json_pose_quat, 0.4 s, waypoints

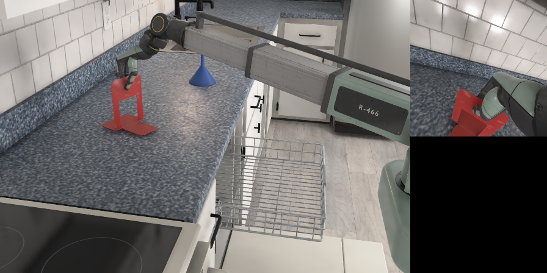R 896 -363 1053, 13 22 -97, 94 -32 5, 0, tips 16 37 124, 21 49 125, 8 48 124, -13 46 121. Camera 349 937 1518, 19 -89 -42, -98 -22 0
{"arm": {"position": [0.896, -0.363, 1.053], "rotation": [0.054, -0.805, -0.579, -0.119], "gripper": 0.000, "thumb": [0.016, 0.037, 0.124], "index": [0.021, 0.049, 0.125], "middle": [0.008, 0.048, 0.124], "ring": [-0.013, 0.046, 0.121]}}

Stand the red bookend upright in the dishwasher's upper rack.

{"arm": {"position": [0.869, -0.371, 1.087], "rotation": [0.053, -0.808, -0.575, -0.119], "thumb": [0.020, 0.075, 0.103], "index": [0.018, 0.023, 0.112], "middle": [0.005, 0.040, 0.118], "ring": [-0.012, 0.041, 0.118]}}
